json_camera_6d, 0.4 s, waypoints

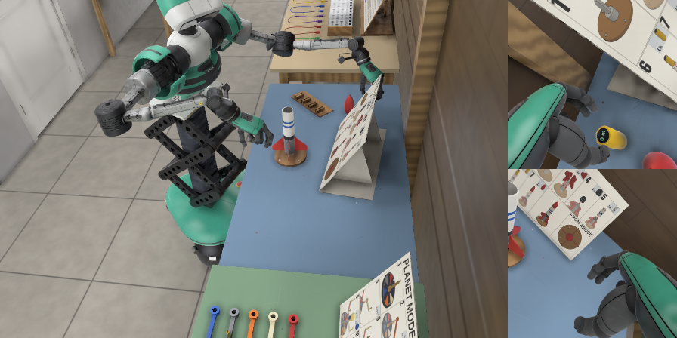R 5 -87 1510, 11 73 67, 99 -2 -13, 59, tips 15 10 125, 23 83 126, 7 84 126, -10 40 66, -21 39 60. L 489 -313 1907, 11 74 66, -58 -50 65, 52, tips 15 -13 125, 24 -80 125, 6 -80 125, -10 -40 66, -22 -39 60. Base. Camera 1193, -10 -74 -67
{"right": {"position": [0.005, -0.087, 1.510], "rotation": [0.083, -0.678, 0.730, 0.991, -0.023, -0.135], "gripper": 0.059, "thumb": [0.015, 0.010, 0.125], "index": [0.023, 0.083, 0.126], "middle": [0.007, 0.084, 0.126], "ring": [-0.010, 0.040, 0.066], "little": [-0.021, 0.039, 0.060]}, "left": {"position": [0.489, -0.313, 1.907], "rotation": [-0.807, 0.454, -0.377, -0.581, -0.495, 0.646], "gripper": 0.052, "thumb": [0.015, -0.013, 0.125], "index": [0.024, -0.080, 0.125], "middle": [0.006, -0.080, 0.125], "ring": [-0.010, -0.040, 0.066], "little": [-0.022, -0.039, 0.060]}, "base": [0.000, 0.000, 0.000]}

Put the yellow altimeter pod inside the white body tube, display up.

{"right": {"position": [0.000, -0.079, 1.503], "rotation": [0.085, -0.676, 0.732, 0.991, -0.019, -0.133], "gripper": 0.059, "thumb": [0.015, 0.010, 0.124], "index": [0.023, 0.084, 0.126], "middle": [0.007, 0.084, 0.126], "ring": [-0.010, 0.040, 0.066], "little": [-0.021, 0.039, 0.060]}, "left": {"position": [0.489, -0.313, 1.908], "rotation": [-0.807, 0.454, -0.377, -0.581, -0.495, 0.646], "gripper": 0.052, "thumb": [0.015, -0.013, 0.124], "index": [0.024, -0.080, 0.125], "middle": [0.006, -0.080, 0.125], "ring": [-0.010, -0.040, 0.066], "little": [-0.021, -0.039, 0.060]}, "base": [0.000, 0.000, 0.000]}
